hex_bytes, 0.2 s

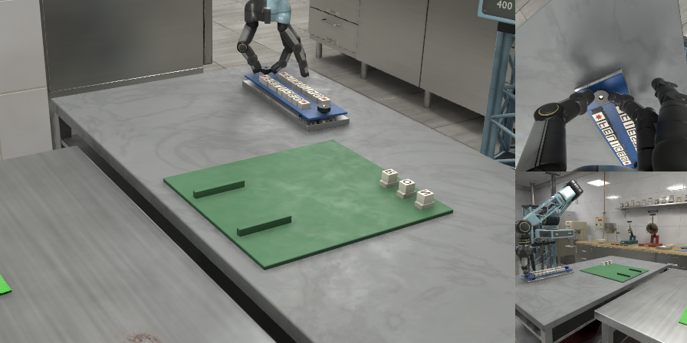R 34 645 2009, 0 100 -1, 100 0 -2, 22, tips 0 -24 175, 30 94 176, 0 21 177, -30 95 176. Camera 702, 1 42 91, 100 -2 0

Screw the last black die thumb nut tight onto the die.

7FD8007FB8008007FFF47800800800800800800800800800800800800
